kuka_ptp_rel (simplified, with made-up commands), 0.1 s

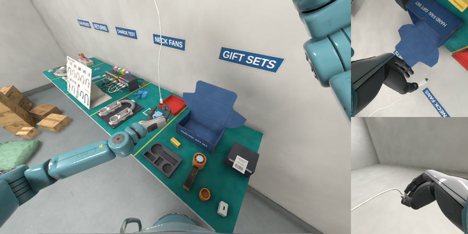R joints 112 11 -53 80 19 -48 33, 595 19 786, 95 23 -21, 11 38 92, 11, tips 15 31 125, 21 58 124, 4 56 125. L joints 43 43 -67 117 -40 -27 1, 537 72 248, 100 -2 2, 3 100 -3, 27, tips 15 -26 124, 21 -68 126, 4 -68 125. Torso joints 349. Base. Head 0 46. Camera 135 0 607, 70 0 -72, 0 -100 0

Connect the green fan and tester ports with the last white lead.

R: PTP_REL {A1 -0.24, A2 0.51, A3 0.12, A4 -0.25, A5 1.47, A6 1.66, A7 -0.73}
R: GRIP(0.1)
L: PTP_REL {A1 -0.34, A2 -0.92, A3 0.91, A4 -1.76, A5 -1.41, A6 1.77, A7 0.91}
L: GRIP(27.0)
